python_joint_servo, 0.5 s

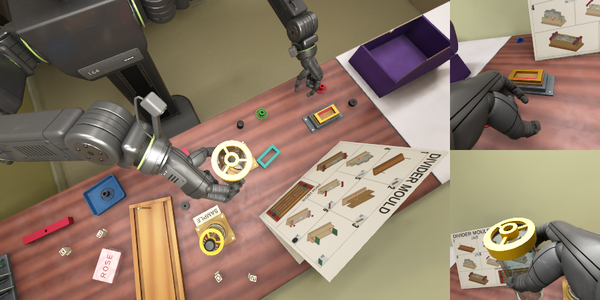R joints 108 4 -84 64 -98 45 -90, 625 177 343, 3 80 -59, 100 -4 0, 47, tips 13 9 105, 20 69 105, 5 69 105, -8 36 47, -18 35 43. L joints 82 104 -93 98 90 -34 42, 441 562 61, 28 -36 -89, -79 -61 0, 20, tips 13 -17 104, 13 -62 105, 5 -37 62, -8 -34 55, -18 -33 50. Torso joints 665. Base. Camera 687 144 696, -26 11 -96, 43 90 -2
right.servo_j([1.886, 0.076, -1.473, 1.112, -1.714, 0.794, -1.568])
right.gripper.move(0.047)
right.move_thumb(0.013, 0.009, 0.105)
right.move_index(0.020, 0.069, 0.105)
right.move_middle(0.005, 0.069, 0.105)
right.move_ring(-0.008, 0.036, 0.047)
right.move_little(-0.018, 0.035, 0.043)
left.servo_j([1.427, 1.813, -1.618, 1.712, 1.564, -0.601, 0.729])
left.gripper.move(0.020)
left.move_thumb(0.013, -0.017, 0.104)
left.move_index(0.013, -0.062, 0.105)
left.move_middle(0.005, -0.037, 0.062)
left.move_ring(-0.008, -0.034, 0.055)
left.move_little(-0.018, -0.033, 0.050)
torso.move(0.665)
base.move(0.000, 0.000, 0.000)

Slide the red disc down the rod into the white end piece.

right.servo_j([1.886, 0.078, -1.473, 1.113, -1.714, 0.794, -1.569])
right.gripper.move(0.032)
right.move_thumb(0.016, 0.041, 0.097)
right.move_index(0.018, 0.053, 0.102)
right.move_middle(0.006, 0.054, 0.102)
right.move_ring(-0.008, 0.035, 0.047)
right.move_little(-0.018, 0.035, 0.042)
left.servo_j([1.440, 1.739, -1.673, 1.284, 1.918, -0.606, 0.338])
